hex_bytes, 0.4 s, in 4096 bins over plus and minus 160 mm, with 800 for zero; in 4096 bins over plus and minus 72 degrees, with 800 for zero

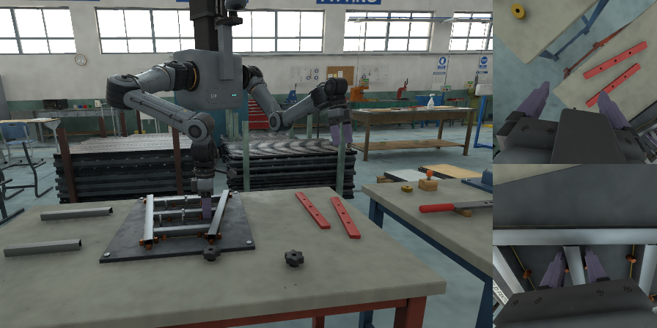R -139 393 887, 0 100 0, 13 0 -99, 38. L 366 201 1089, 13 97 -21, -68 -7 -73, 94. Base. Camera 409, -1 25 97, 100 2 0

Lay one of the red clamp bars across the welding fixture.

7FE80177580080080091C800800800800800800000800800800
